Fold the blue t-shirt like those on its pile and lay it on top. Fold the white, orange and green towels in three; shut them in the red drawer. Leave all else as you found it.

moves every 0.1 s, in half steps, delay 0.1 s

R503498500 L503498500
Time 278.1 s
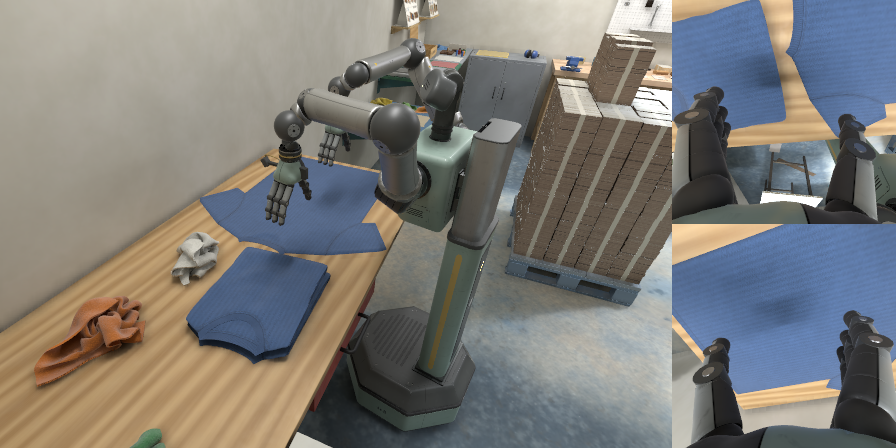C533 R507643582500600500444500417126t500425645i523574647m500574647r477574647e573562624 L475642488499600500555500583126t500576645i523426647m500426647r477426647e534566439

L495482493501494506500
L481458482502484517500
L474442474503478522500
L474438472503478522500
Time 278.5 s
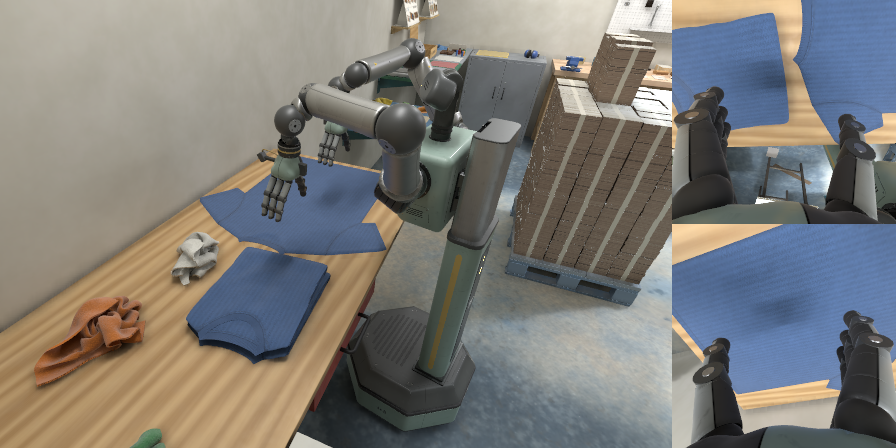C533 R507643582500600500444500417126t500425645i523574647m500574647r477574647e573562624 L471636485491600501548503587126t500576645i523426647m500426647r477426647e537566438

L471438472501478524500
L468440472501476524500
L471440472501476524500
L471440472501476524500
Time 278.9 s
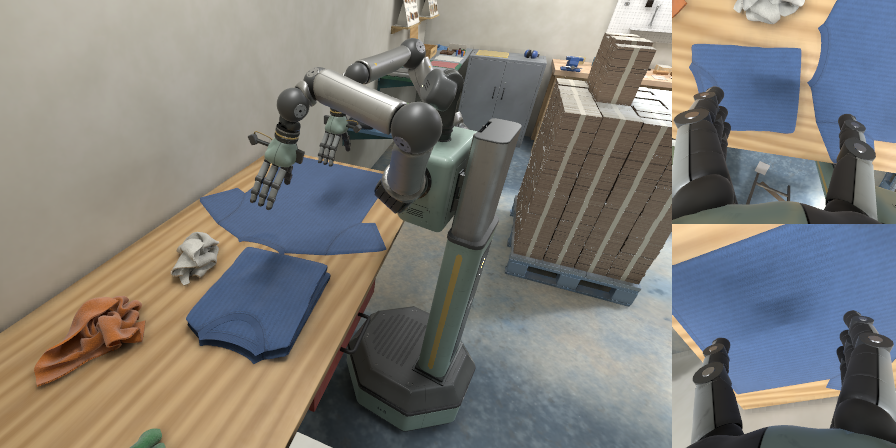C533 R507643582500600500444500417126t500425645i523574647m500574647r477574647e573562624 L464623478474597500531509595126t500576645i523426647m500426647r477426647e544565438

L471438472501476524500
L470438473501478524500e510498500
L472440475503478525500e504502498
L471440472504476524500e501502498
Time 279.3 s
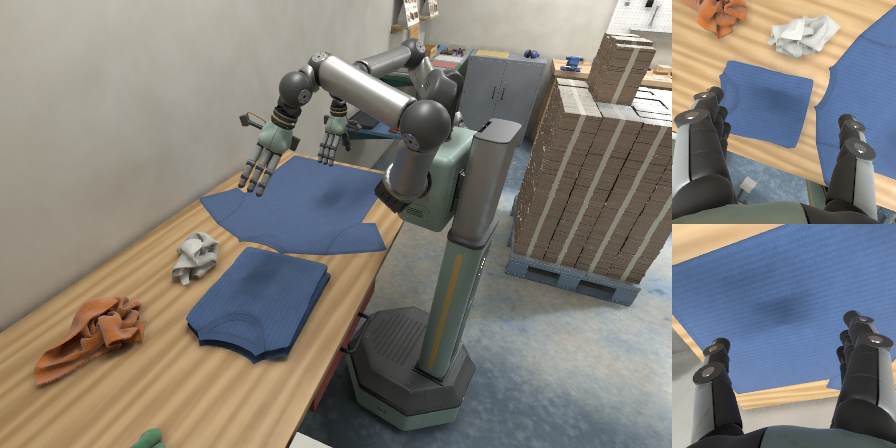C533 R507643582500600500444500417126t500425645i523574647m500574647r477574647e572562624 L457609472458590495512511599126t500576645i523426647m500426647r477426647e548564439

L471440472503476522500e498498503
L472440475501478524500e495496503
L472440475501476524500e495496503
L472440475501476524500e492496507
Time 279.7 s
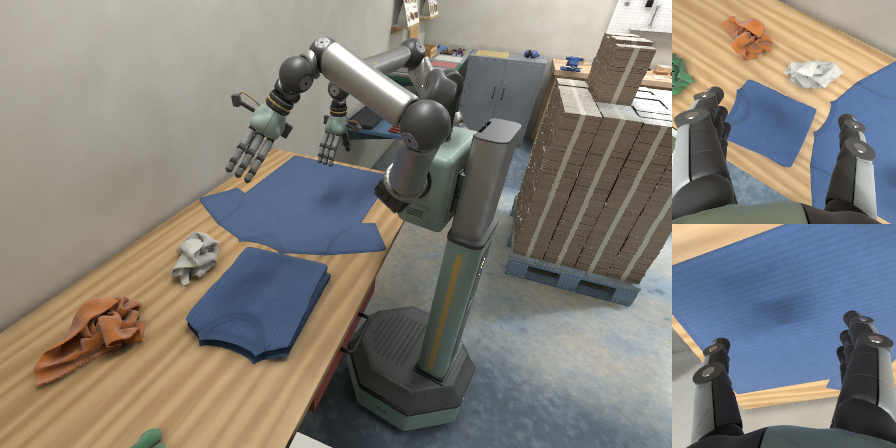C533 R507643582500600500444500417126t500425645i523574647m500574647r477574647e572562624 L449596466444582489493509599126t500576645i523426647m500426647r477426647e549564439

L470440473501476524500e491496508
L468440472501478524500e489494507
L468442472503478525500e489494507
L470442473503478525500e485494509
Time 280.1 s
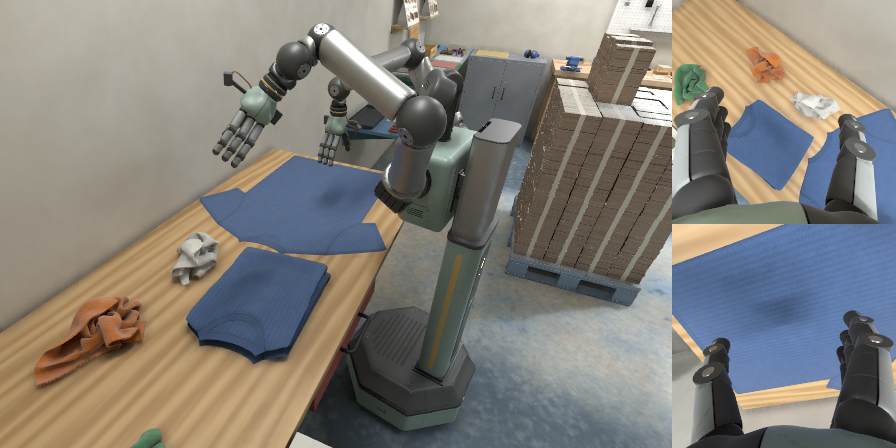C533 R507643582500600500444500417126t500425645i523574647m500574647r477574647e573562624 L442583459433571479474504597126t500576645i523426647m500426647r477426647e547563441

L479456481501484518500e488496508
L493480492500492510500
hold
L504498501
